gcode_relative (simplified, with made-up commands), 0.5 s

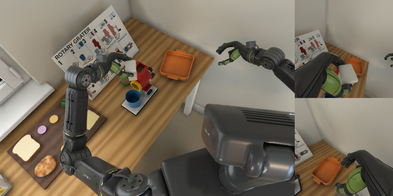R 512 -272 226, 25 65 -72, 93 -36 0, 51, tips 15 14 125, 24 79 126, 6 80 125, -10 40 66, -21 39 59. L 503 140 331, -14 -73 -67, -98 17 2, 40, tips 15 -17 124, 24 -72 125, 6 -72 125, -10 -43 55, -22 -42 51. Base. Camera 5 166 1003, 46 -7 -88, -27 -96 -6

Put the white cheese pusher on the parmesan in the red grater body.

T1 G91 G1 X0.0 Y0.0 Z0.0 A0.0 B0.0 C0.0 S50.5
T2 G91 G1 X0.0 Y0.4 Z-0.1 A0.0 B0.0 C0.0 S24.9
M100 (base) 12.2 37.1 -15.4
